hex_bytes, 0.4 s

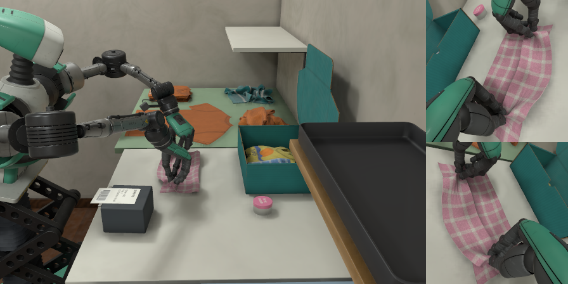R -126 587 1082, -12 99 -10, 78 15 61, 0, tips 15 41 124, 22 51 126, 5 50 125, -12 47 122, -28 49 109. L -126 589 1274, -12 99 9, -78 -15 61, 0, tips 15 -38 125, 22 -49 125, 5 -50 127, -12 -47 122, -28 -49 109. Base. Camera 1418, 0 40 92, 100 0 0

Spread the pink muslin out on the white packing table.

80283186B6887FE7FEFFF8008008008008008008008008008008008008008008008037D886E975803801FFF800800800800800800800800800800800800800800800800800800
